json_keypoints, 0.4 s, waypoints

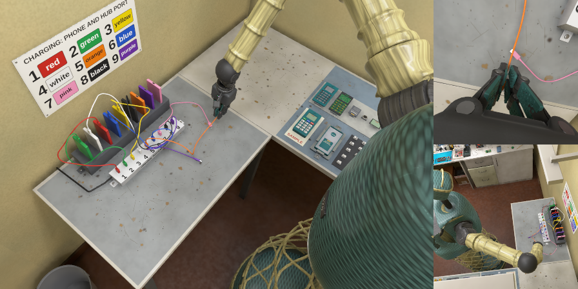R 559 -452 70, 3 0 -100, 94 -35 3, 6. Camera 382 350 1117, 11 -52 -84, -94 -32 7
{"arm": {"points": [555.7, -453.0, 190.3, 547.0, -447.8, 70.1, 571.7, -457.0, 70.8]}}

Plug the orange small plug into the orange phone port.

{"arm": {"points": [578.7, -495.6, 267.6, 605.4, -455.2, 157.0, 627.4, -469.9, 160.1]}}
